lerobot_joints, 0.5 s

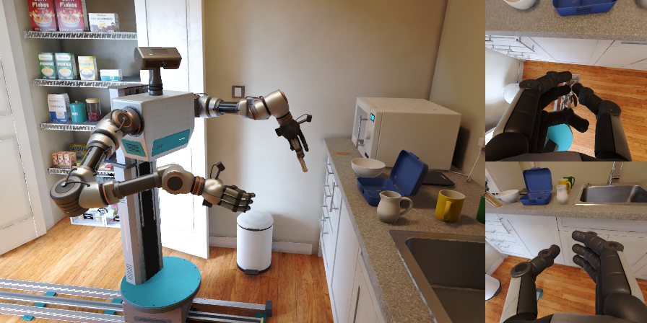R joints 32 60 -32 116 63 -32 97, 684 -311 1028, 76 56 -31, 59 -81 -1, 19, tips 0 -19 145, 23 18 146, 0 17 146, -23 18 147. L joints 93 4 -81 73 61 -110 173, 723 76 1089, 35 36 -86, 41 -89 -20, 1, tips 0 19 145, 23 -1 142, 0 0 141, -23 22 98. Torso joints 663. Base. Camera 1142 -1199 1493, -45 83 -32, 88 48 1
{"right_j1.pos": 32.2, "right_j2.pos": 60.5, "right_j3.pos": -32.5, "right_j4.pos": 116.3, "right_j5.pos": 62.9, "right_j6.pos": -31.9, "right_j7.pos": 96.7, "right_grip.pos": 15, "right_thumb_x.pos": 0.0, "right_thumb_y.pos": -19.0, "right_thumb_z.pos": 144.7, "right_index_x.pos": 23.0, "right_index_y.pos": 17.9, "right_index_z.pos": 146.3, "right_middle_x.pos": 0.0, "right_middle_y.pos": 17.4, "right_middle_z.pos": 146.4, "right_ring_x.pos": -23.0, "right_ring_y.pos": 17.5, "right_ring_z.pos": 146.6, "left_j1.pos": 92.8, "left_j2.pos": 4.4, "left_j3.pos": -81.0, "left_j4.pos": 72.9, "left_j5.pos": 60.5, "left_j6.pos": -110.4, "left_j7.pos": 172.6, "left_grip.pos": 1, "left_thumb_x.pos": 0.0, "left_thumb_y.pos": 19.0, "left_thumb_z.pos": 145.3, "left_index_x.pos": 23.0, "left_index_y.pos": -0.8, "left_index_z.pos": 141.5, "left_middle_x.pos": 0.0, "left_middle_y.pos": 0.1, "left_middle_z.pos": 140.9, "left_ring_x.pos": -23.0, "left_ring_y.pos": 21.6, "left_ring_z.pos": 97.8, "t1.pos": 663.1, "forward.pos": 0.0, "left.pos": 0.0, "turn_left.pos": 0.0}

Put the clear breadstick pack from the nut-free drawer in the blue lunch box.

{"right_j1.pos": 32.3, "right_j2.pos": 60.4, "right_j3.pos": -32.5, "right_j4.pos": 116.1, "right_j5.pos": 63.1, "right_j6.pos": -31.8, "right_j7.pos": 96.5, "right_grip.pos": 15, "right_thumb_x.pos": 0.0, "right_thumb_y.pos": -19.5, "right_thumb_z.pos": 144.8, "right_index_x.pos": 23.0, "right_index_y.pos": 18.2, "right_index_z.pos": 146.1, "right_middle_x.pos": 0.0, "right_middle_y.pos": 17.1, "right_middle_z.pos": 146.1, "right_ring_x.pos": -23.0, "right_ring_y.pos": 17.3, "right_ring_z.pos": 146.0, "left_j1.pos": 92.8, "left_j2.pos": 4.2, "left_j3.pos": -81.1, "left_j4.pos": 72.5, "left_j5.pos": 60.5, "left_j6.pos": -110.3, "left_j7.pos": 172.5, "left_grip.pos": 0, "left_thumb_x.pos": 0.0, "left_thumb_y.pos": 18.5, "left_thumb_z.pos": 144.4, "left_index_x.pos": 23.0, "left_index_y.pos": -0.7, "left_index_z.pos": 141.5, "left_middle_x.pos": 0.0, "left_middle_y.pos": 1.0, "left_middle_z.pos": 140.0, "left_ring_x.pos": -23.0, "left_ring_y.pos": 21.5, "left_ring_z.pos": 98.1, "t1.pos": 663.1, "forward.pos": 16.4, "left.pos": 6.0, "turn_left.pos": -0.1}
